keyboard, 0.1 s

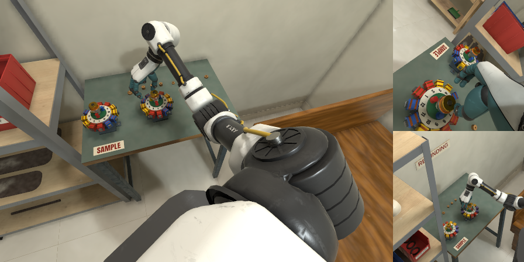R -182 506 513, -2 100 1, -90 -2 -44, 39, tips 3 24 122, 24 78 126, 6 77 126, -10 40 66, -21 39 60. Base. Head -45 55. Camera 1455, 2 83 55, 100 -2 0

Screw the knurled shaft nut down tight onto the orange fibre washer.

> d2 r1 s1 z27 thumb 1 -1 0 B 0 0 -0.1
